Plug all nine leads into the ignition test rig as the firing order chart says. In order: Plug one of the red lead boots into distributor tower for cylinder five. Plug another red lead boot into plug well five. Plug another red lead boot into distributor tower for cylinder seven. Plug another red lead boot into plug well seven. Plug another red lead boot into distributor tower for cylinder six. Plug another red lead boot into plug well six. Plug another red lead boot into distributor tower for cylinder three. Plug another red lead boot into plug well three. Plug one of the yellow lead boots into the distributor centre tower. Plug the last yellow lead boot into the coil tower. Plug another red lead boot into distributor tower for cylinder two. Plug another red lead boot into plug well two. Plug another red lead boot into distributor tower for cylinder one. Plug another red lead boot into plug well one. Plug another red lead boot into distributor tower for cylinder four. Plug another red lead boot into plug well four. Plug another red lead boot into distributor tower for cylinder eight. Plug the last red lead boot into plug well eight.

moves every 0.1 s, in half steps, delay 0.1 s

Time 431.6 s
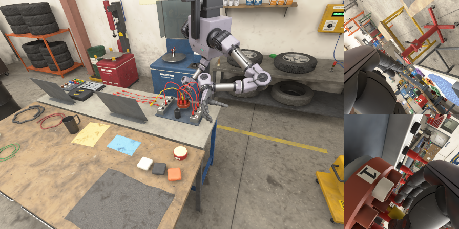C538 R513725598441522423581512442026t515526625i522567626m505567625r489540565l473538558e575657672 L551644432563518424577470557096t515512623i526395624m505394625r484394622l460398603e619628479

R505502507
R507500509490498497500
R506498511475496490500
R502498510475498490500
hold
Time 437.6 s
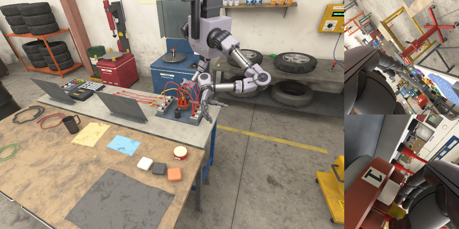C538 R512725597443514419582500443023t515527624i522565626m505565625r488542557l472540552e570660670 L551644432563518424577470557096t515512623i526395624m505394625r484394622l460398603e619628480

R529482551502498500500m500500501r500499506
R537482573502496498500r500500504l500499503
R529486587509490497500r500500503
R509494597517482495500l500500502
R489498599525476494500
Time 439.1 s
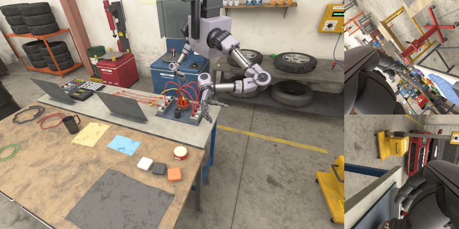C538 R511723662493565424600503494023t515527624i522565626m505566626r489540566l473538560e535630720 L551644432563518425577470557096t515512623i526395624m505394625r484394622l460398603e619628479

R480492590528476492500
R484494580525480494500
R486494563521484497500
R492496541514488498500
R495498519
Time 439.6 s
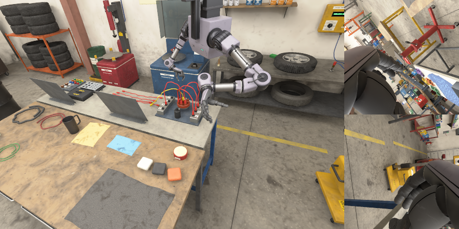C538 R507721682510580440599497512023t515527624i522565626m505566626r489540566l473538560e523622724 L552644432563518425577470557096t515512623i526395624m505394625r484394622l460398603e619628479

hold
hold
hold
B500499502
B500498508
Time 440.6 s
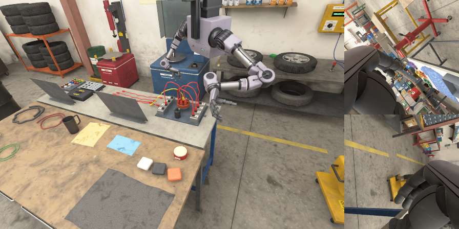C538 R497721680517580443597497524023t515527624i522565626m505566626r489540566l473538560e508622722 L569644435571518432570470565096t515512623i526395624m505394625r484394622l460398603e631628490

B499486562
B498485569
B498484573
B498483577
B499482581
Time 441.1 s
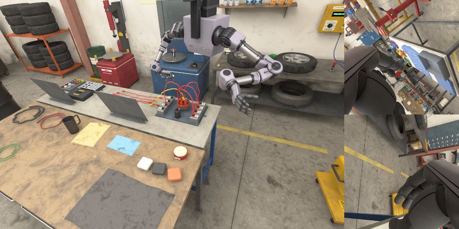C538 R475721669531580449588497548023t515527624i522565626m505566626r489540566l473538560e476622712 L606644449586518452552470580096t515512623i526395624m505394625r484394622l460398603e652628518

B499482584
B499482586
B498482584
B498481584
B499482580
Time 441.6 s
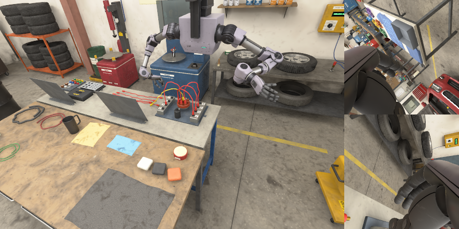C538 R454721648545580461569496572023t515527624i522565626m505566626r489540566l473538560e441622690 L645644478596518480525470592096t515512623i526395624m505394625r484394622l460398603e668628558

R500500500 B499483577
B499485573
B498486565
B498487558
B499489551
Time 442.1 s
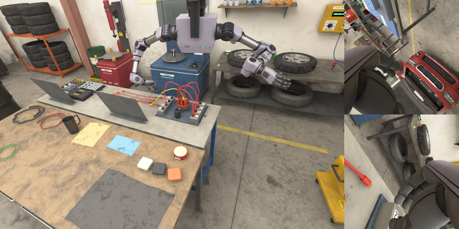C538 R442721627553580473549497587023t515527624i522565626m505566626r489540566l473538560e419622664 L669644511598518505501470595096t515512623i526395624m505394625r484394622l460398603e672628593

B499491543
B499493534
B499494525
B500497515
hold
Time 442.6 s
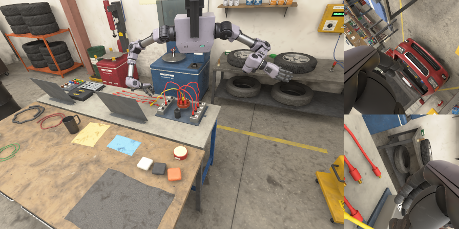C538 R438721616556580480539497592023t515527624i522565626m505566626r489540566l473538560e411622651 L677644527597518516490470595096t515512623i526395624m505394625r484394622l460398603e670628609

hold
hold
hold
hold
R488512496503494507500i500501500
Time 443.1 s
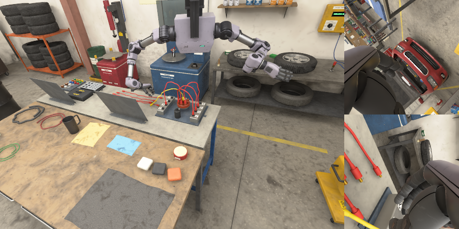C538 R438721616556580480539497592023t515527624i522565626m505566626r489540566l473538560e411622651 L678644527597518516490470595096t515512623i526395624m505394625r484394622l460398603e671628609

R477524492506488513500t500497500i500504500m500503500
R475526490506488515500
R479520493504490513500
R486512498
R496506499502498502500
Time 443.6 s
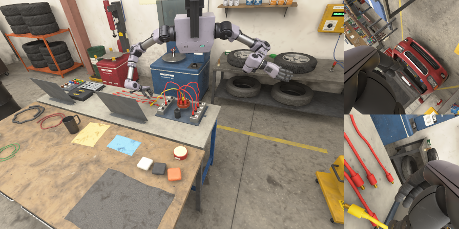C538 R432727615549586487531497595030t515525624i522569626m505569626r489540566l473538560e414628648 L677644527597518516490470595096t515512623i526395624m505394625r484394622l460398603e671628609

hold
hold
R491524505497506493500
R485552508496514489500
R485572508494516487500
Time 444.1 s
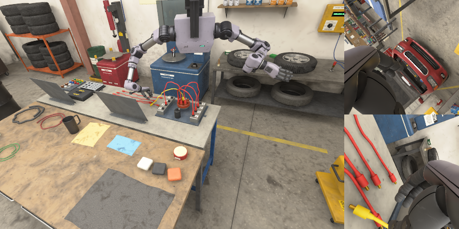C538 R431732616552584484535496594030t515525624i522569626m505569626r489540566l473538560e417634649 L677644527597518516490470595096t515512623i526395624m505394625r484394622l460398603e671628609

R489576504496512489500
R498566500497508493500
R509548497
R509532495
R507522497
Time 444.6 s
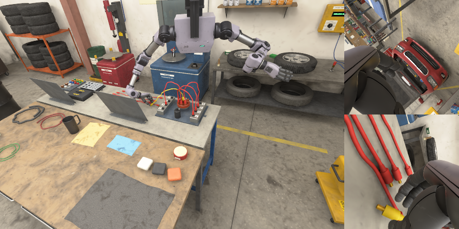C538 R431746615556580478541496591030t515525624i522569626m505569626r489540566l473538560e426648643 L678644527597518516490470595096t515512623i526395624m505394625r484394622l460398603e671628609

R505512497
hold
hold
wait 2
Rt500502500i500497500m500497500
Rt500505500i499494500m500494500
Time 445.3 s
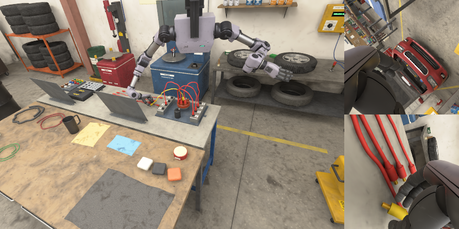C538 R432748615555581479541497591029t515525624i522569626m505568626r489540566l473538560e427649642 L678644527597518516490470595096t515512623i526395624m505394625r484394622l460398603e671628609

Ri499494500
Rt500504500i499494499m500494499
Rt500504500i499494499m500494499
Ri499495500m500495500
Rt500499500i500498500m500501500
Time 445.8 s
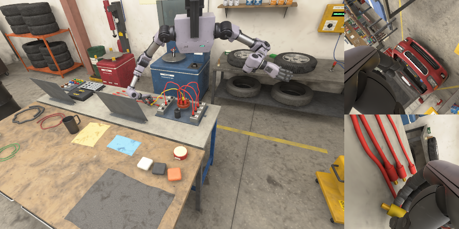C538 R432748615555581479541497591015t515530625i522560625m505560626r489540566l473538560e427649642 L677644527597518516490470595096t515512623i526395624m505394625r484394622l460398603e671628609

Rt501512497i500496499m500496498r500500499l500500499
Rt503524492i499491496m500490495r500500497l500500497
Rt504532487i499486494m500485493
Rt504530487i499485494r500500497l500500498
Rt504530487i499484494m500484493r500500497l500500498
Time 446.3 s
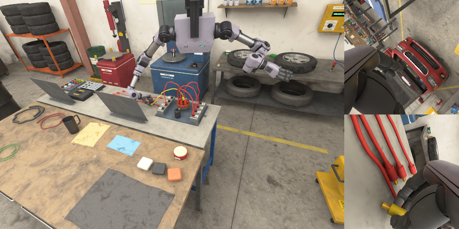C538 R431748615555581479540497591012t515533624i522559625m505560625r489540563l473538557e427649642 L677644527597518516490470595096t515512623i526395624m505394625r484394622l460398603e671628609

Rl500500498
Rm500484492r500500497l500500498
hold
R500496502i499484493r500501497l500501498
R498478502
R498456500
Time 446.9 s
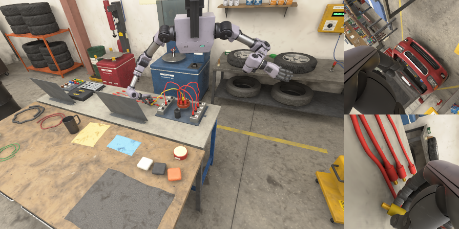C538 R431747615555581479540497591012t515533624i522559625m505559625r488541558l473538553e426648643 L678644527597518516490470595096t515512623i526395624m505394625r484394622l460398603e671628609

R504432488497500493500r500501499l500501498
R514420476492500485500
R522420461488500476500
R526430451482500469500r500501499l500501499
R528438448481500465500
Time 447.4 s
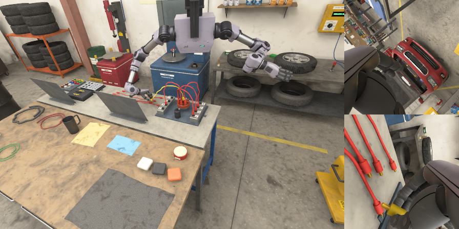C538 R435729609564573474540498592012t515533624i522559625m505559625r488542556l472540551e419637647 L677644527597518516490470595096t515512623i526395624m505394625r484394622l460398603e671628609

R529444446481502463500
R531446444479502462500
R537448443479502464500
R549454443481502467500
R564462439483502467500
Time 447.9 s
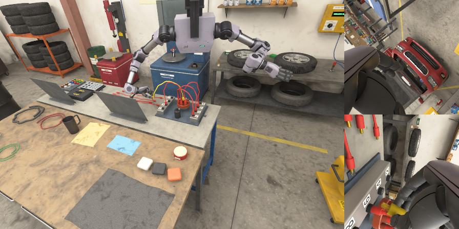C538 R444713594582544463541501591012t515533624i522559625m505559625r488543556l472540551e420641644 L677644527597518516490470595096t515512623i526395624m505394625r484394622l460398603e671628609

R580476439486500474500
R592492441489500482500
R597506448493500491500
R599514450
R598518454500500498500
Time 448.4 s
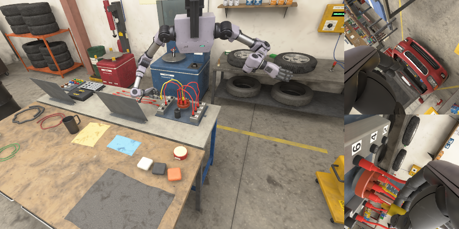C538 R466709579588526459541503591012t515533624i522559625m505559625r488543556l472540551e434655640 L677644527597518516490470595096t515512623i526395624m505394625r484394622l460398603e671628609

R598520454
R593522458
R585522460
R565520470
R546516479
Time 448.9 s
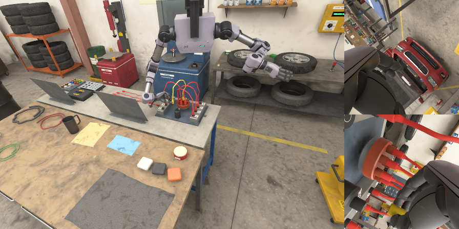C538 R490715568588525459541503591011t515533624i522559625m505559625r488543556l472540551e450667633 L678644527597518516490470595096t515512623i526395624m505394625r484394622l460398603e671628609

R524510489
hold
hold
hold
hold
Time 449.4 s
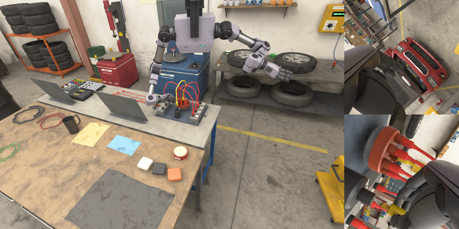C538 R495717566588526459541503591012t515533624i522559625m505559625r488543556l472540551e453668632 L677644527597518516490470595096t515512623i526395624m505394625r484394622l460398603e671628609

hold
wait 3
R502508500497500491500
R502516500496502485500
R502516500498502488500
R500516502499500496500
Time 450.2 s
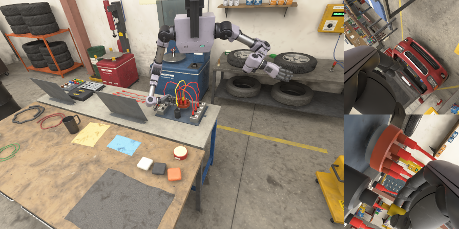C538 R495719566589518458542501591012t515533624i522559625m505559625r488543556l472540551e455669630 L678644527597518516490470595096t515512623i526395624m505394625r484394622l460398603e671628609

R500516500
R500516500
R502510500
hold
R502502500
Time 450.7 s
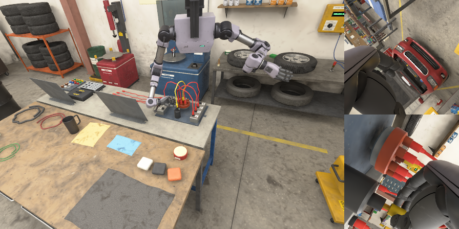C538 R495721566589518459542502591012t514533624i521559625m505559625r488543556l472540551e455670628 L677644527597518516490470595096t515512623i526395624m505394625r484394622l460398603e671628609

hold
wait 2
R500506498
R500510498
R500512498
R498512498
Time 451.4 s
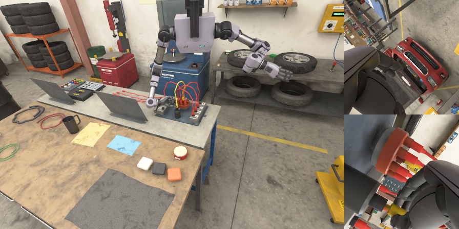C538 R495723566589518459542502591012t514533624i522559625m505559625r488543556l472540551e456670627 L677644527597518516490470595096t515512623i526395624m505394625r484394622l460398603e671628609

R498514498
R499514496
R499514496
R499512496
hold
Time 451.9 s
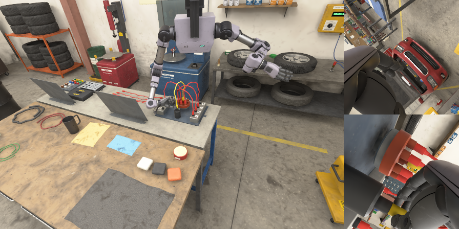C538 R494724566589517459542501591011t514533624i522559625m505559625r488543556l472540551e456670625 L678644527597518516490470595096t515512623i526395624m505394625r484394622l460398603e671628609

hold
R500502498
R502494500
R502494500
hold
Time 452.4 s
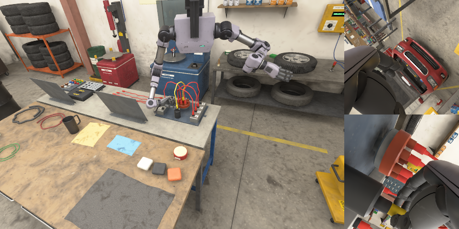C538 R495724566589519459542502591012t515533624i522559625m505559625r488543556l472540551e456670627 L677644527597518516490470595096t515512623i526395624m505394625r484394622l460398603e671628609

hold
hold
R500500500500500500500
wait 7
Rt502522492i499488496m500490496
Rt501507498i500497499m500497499
Rt500499500i500501500m500501500
hold
Ri500501500
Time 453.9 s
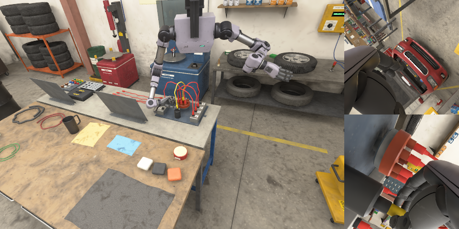C538 R495724566589519459542502591016t515530624i522561625m505561625r488543556l472540551e456670627 L677644527597518516490470595096t515512623i526395624m505394625r484394622l460398603e671628609

Rt500500499m500501500
Rt500497500i500503500m500503500
Rt500494500i501507500m500508500r500499503l500499503
Rt500494500i501507500r500499505l500499504
Rr500499505l500499504
Rt500499500i500502500r500499506l500499505
Rr500499505
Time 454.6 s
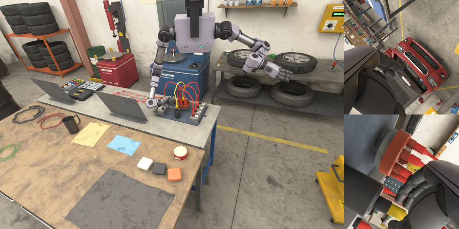C538 R495724566589519459542502591030t515524624i522569625m505569625r488541561l473539555e456670627 L678644527597518516490470595096t515512623i526395624m505394625r484394622l460398603e671628609

R496498501r500499504l500499503
R480488509l500499502
R461478518
R439476529
R422476537
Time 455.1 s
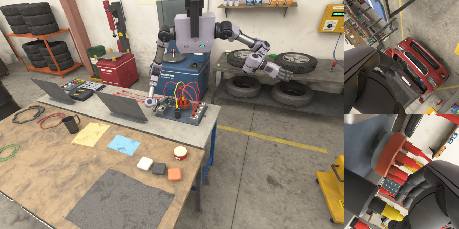C538 R489721568589519459542502591030t515524624i522569625m505569625r489540566l473538559e450667630 L678644527597518516490470595096t515512623i526395624m505394625r484394622l460398603e671628609

R408478543
R404482544
R404482546500502500500
R406480546504508501500
R416484544512518500500
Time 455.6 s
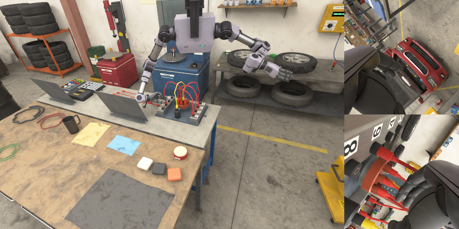C538 R465715580589519458543502590030t515524624i522569625m505569625r489540566l473538559e434657637 L678644527597518516490470595096t515512623i526395624m505394625r484394622l460398603e671628609

R432490536518526499500
R445494530523530497500
R452498523523530497500
R461500518523528495500
R465502515523528493500
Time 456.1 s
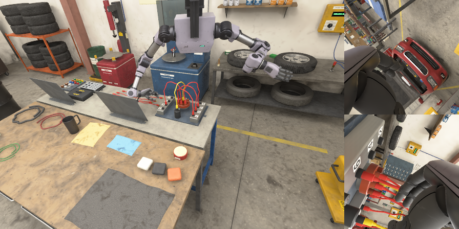C538 R448714587577527442563486577030t515524624i522569625m505569625r489540566l473538559e428650643 L677644527597518516490470595096t515512623i526395624m505394625r484394622l460398603e671628609

R470502512525530494500
R472504510525530494500
R472504510523528493500
R472506508523528493500
R472506508524528491500
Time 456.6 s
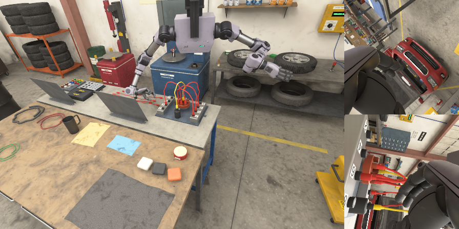C538 R440715590562537431578467553030t515524624i522569625m505569625r489540566l473538559e428647648 L677644527597518516490470595096t515512623i526395624m505394625r484394622l460398603e671628609

R473508506524528491500
R473508506524530491500
R473508506526530492500
R475510506524528491500
R473510506524528491500
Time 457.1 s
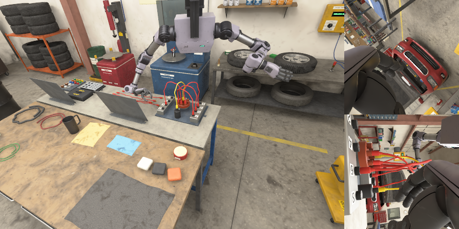C538 R432717592547549427585452522030t515524624i522569625m505569625r489540566l473538559e429646651 L678644527597518516490470595096t515512623i526395624m505394625r484394622l460398603e671628609

R473510506524528491500
R471510506526528492500
R471510504524528491500
R469512503524530491500
R469512505524528491500
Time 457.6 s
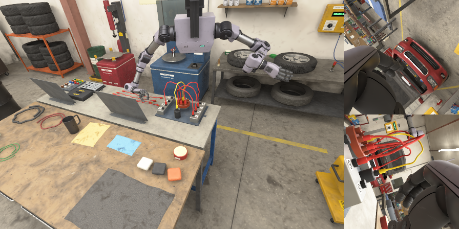C538 R424720593533561428582443490030t515524624i522569625m505569625r489540566l473538559e430645654 L677644527597518516490470595096t515512623i526395624m505394625r484394622l460398603e671628609

R469514505524528489500
R467512503524528489500
R469514503524530491500
R467514505524530491500
R467514505524530489500
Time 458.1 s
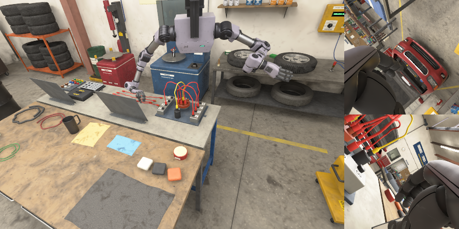C538 R415724594522574436570442457030t515524624i522569625m505569625r489540566l473538559e430643657 L677644527597518516490470595096t515512623i526395624m505394625r484394622l460398603e671628609

R467514503524528489500
R467514503522528491500
R465514505522528491500
R465514505524528489500
R465514505524528489500
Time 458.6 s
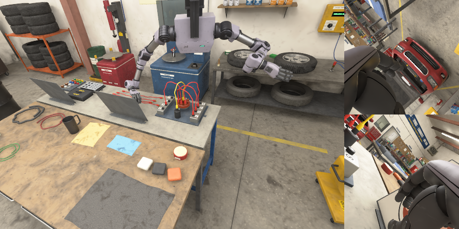C538 R406729596515584448549448430030t515524624i522569625m505569625r489540566l473538559e429640659 L678644527597518516490470595096t515512623i526395624m505394625r484394622l460398603e671628609

R465514505522528489500
R467514505522528491500
R467514505522528491500
R467514505522528491500
R469512505520526491500
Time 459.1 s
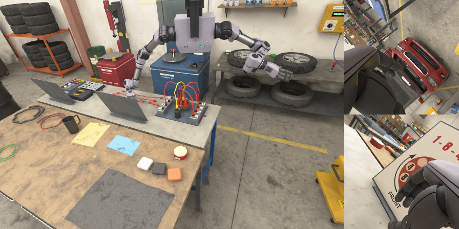C538 R397733598513592463524461411030t515524624i522569625m505569625r489540566l473538559e427638659 L677644527597518516490470595096t515512623i526395624m505394625r484394622l460398603e671628609

R475508502517522493500
R482506501513516496500
R490504502506508499500
R498502502
hold
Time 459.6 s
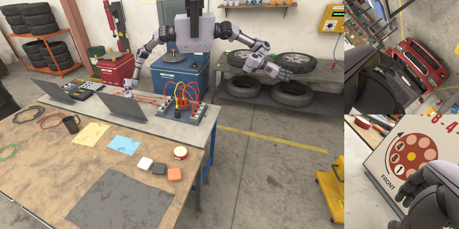C538 R392735599513595472509470405030t515524624i522569625m505569625r489540566l473538559e426636660 L677644527597518516490470595096t515512623i526395624m505394625r484394622l460398603e671628609

R500500500500500500500
hold
R500500500 B499501500
B496506498
B491516494
B485527489
B479537485
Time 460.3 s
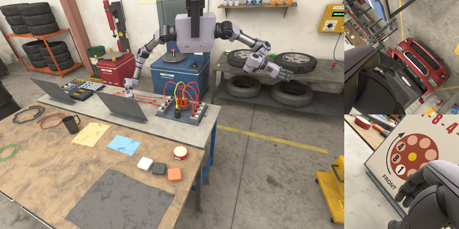C538 R396734603512595471508470405030t515524624i522569625m505569625r489540566l473538559e433636664 L681644527597518515491470595096t515512623i526395624m505394625r484394622l460398603e676628610

B474546482
B470553479
B468557477
B467559477
B468558478
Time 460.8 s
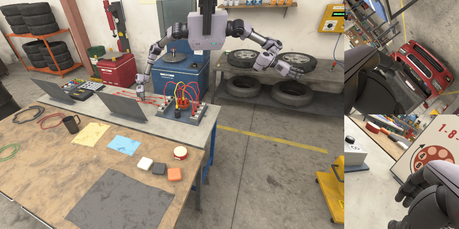C538 R423735625510595471501470404030t515524624i522569625m505569625r489540566l473538559e466636684 L701644529598518508498470595096t515512623i526395624m505394625r484394622l460398603e704629612

B469555478
B471551479
B475544482
B480536486
B485526490
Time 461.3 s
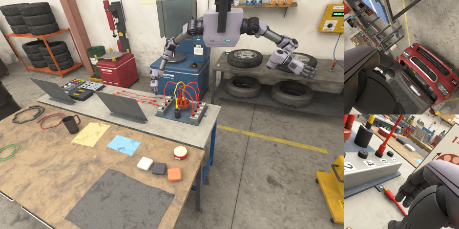C538 R452735645508595470494470405030t515524624i522569625m505569625r489540566l473538559e497636700 L722644529598518501505470595096t515512623i526395624m505394625r484394622l460398603e730628612

B492514495
hold
hold
hold
hold
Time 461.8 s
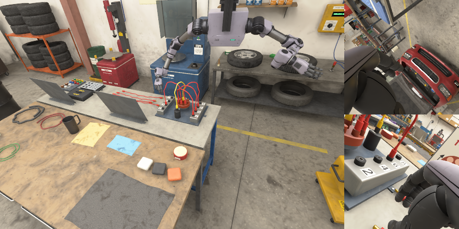C538 R457735648508595470493470405030t515524624i522569625m505569625r489540566l473538559e501636702 L726644529598518500506470595096t515512623i526395624m505394625r484394622l460398603e733628611

hold
hold
R493502503505506497500
R487504504507512495500
R481506505511518492500
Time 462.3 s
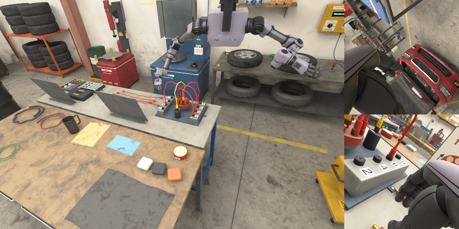C538 R456735649508595471490472404030t515524624i522569625m505569625r489540566l473538559e500636702 L726644529598518500506470595096t515512623i526395624m505394625r484394622l460398603e733628611

R478508509514522490500
R476508511516524488500
R474508510518524489500
R476506509516524490500
R480506509513522494500
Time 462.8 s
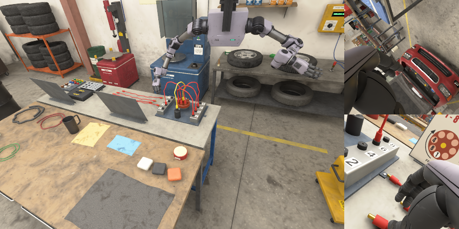C538 R451737652513598482469487406030t515524624i522569625m505569625r489540566l473538559e498634702 L726644529598518500506470595096t515512623i526395624m505394625r484394622l460398603e733628611

R487504508511518496500
R489502504509512495500
hold
hold
hold
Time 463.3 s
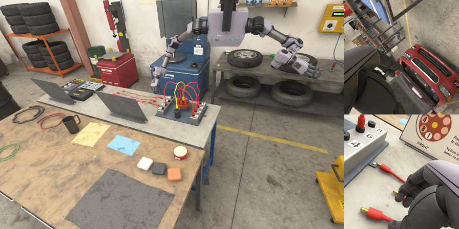C538 R448738653515598487458495410030t515524624i522569625m505569625r489540566l473538559e497633702 L726644529598518500506470595096t515512623i526395624m505394625r484394622l460398603e733628611

R511512492500494500500
R525524484500486500500
R532534477498484500500
R530540478498488500500
R518542487500492500500
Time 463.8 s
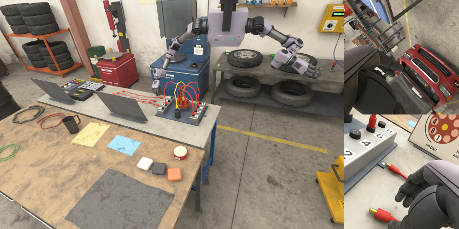C538 R453743650516598488466494406030t515524624i522569625m505569625r489540566l473538559e501641698 L726644529598518500506470595096t515512623i526395624m505394625r484394622l460398603e733628611

R507540495
R500532500
R500524500
R500512500
hold
